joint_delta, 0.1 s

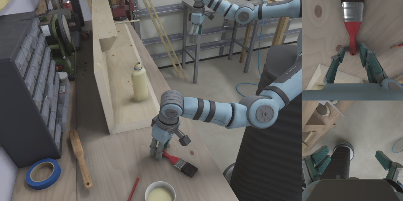R joints 70 0 45 0 -115 0, 553 -212 1127, 0 0 -100, 0 -100 0, 120. L joints 40 44 59 -139 96 144, 457 504 1025, 20 -6 -98, 26 97 0, 42. Torso joints 487. Camera 239 951 1635, 38 -69 -62, -90 -44 -6

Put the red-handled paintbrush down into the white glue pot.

L498497496497494499500
